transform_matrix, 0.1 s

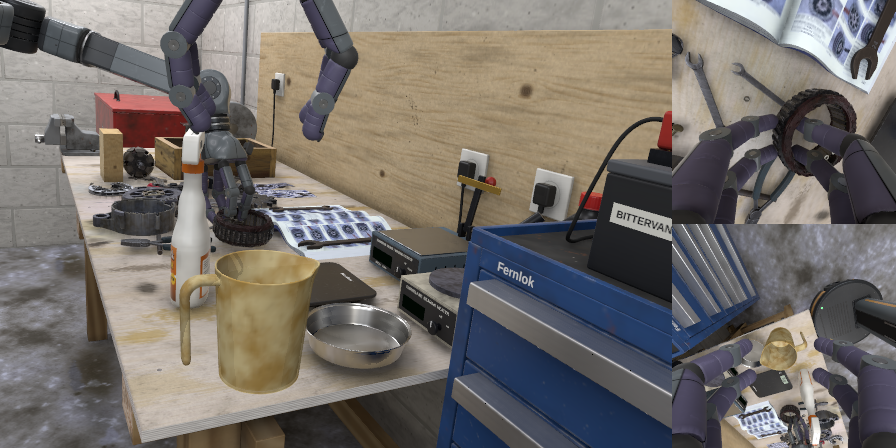R 442 -377 1080, 6 16 -99, -94 35 0, 77, tips 22 -49 176, 22 48 176, -22 48 176, -22 -48 176. L 625 274 795, 10 -25 -96, 36 -89 27, 16, tips 22 18 176, 22 -17 175, -22 -16 175, -22 18 176. Camera 262 -870 1127, 46 85 -27, 89 -46 9
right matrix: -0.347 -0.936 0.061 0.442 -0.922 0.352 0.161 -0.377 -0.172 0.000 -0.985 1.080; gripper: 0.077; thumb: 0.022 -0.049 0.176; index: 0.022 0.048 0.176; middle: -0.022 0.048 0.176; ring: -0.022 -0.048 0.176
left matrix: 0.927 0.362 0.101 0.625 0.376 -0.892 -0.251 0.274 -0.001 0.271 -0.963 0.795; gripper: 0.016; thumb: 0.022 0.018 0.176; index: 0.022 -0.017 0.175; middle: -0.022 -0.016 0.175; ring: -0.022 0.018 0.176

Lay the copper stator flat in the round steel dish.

right matrix: -0.347 -0.936 0.062 0.440 -0.922 0.352 0.162 -0.378 -0.173 -0.001 -0.985 1.081; gripper: 0.078
left matrix: 0.923 0.369 0.108 0.626 0.385 -0.885 -0.261 0.256 0.000 0.282 -0.959 0.844; gripper: 0.001; thumb: 0.023 -0.009 0.163; index: 0.022 0.019 0.156; middle: -0.022 0.019 0.156; ring: -0.022 -0.020 0.155
